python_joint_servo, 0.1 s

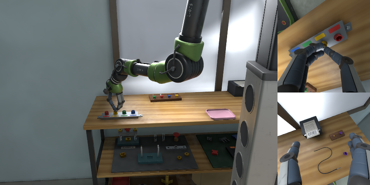R joints 2 -3 106 43 -64 70, 606 -174 203, 71 -6 -71, -9 -100 0, 126, tips 0 -75 146, 12 74 147, -12 74 147. L joints 51 4 83 -15 -49 -157, 360 603 48, 0 1 -100, 37 93 1, 0, tips 0 9 146, 12 -9 147, -12 -5 146. Torso joints 736. Base. Camera -615 285 494, 92 18 -34, 18 -98 -3
right.servo_j([0.030, -0.053, 1.848, 0.752, -1.109, 1.229])
right.gripper.move(0.126)
right.move_thumb(0.000, -0.075, 0.146)
right.move_index(0.012, 0.074, 0.147)
right.move_middle(-0.012, 0.074, 0.147)
left.servo_j([0.896, 0.066, 1.453, -0.256, -0.851, -2.739])
left.gripper.move(0.000)
left.move_thumb(0.000, 0.009, 0.146)
left.move_index(0.012, -0.009, 0.147)
left.move_middle(-0.012, -0.005, 0.146)
torso.move(0.736)
base.move(0.000, 0.000, 0.000)

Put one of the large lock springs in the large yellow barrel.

left.gripper.move(0.006)
left.move_thumb(0.000, 0.013, 0.146)
left.move_index(0.012, -0.013, 0.147)
left.move_middle(-0.012, -0.010, 0.146)
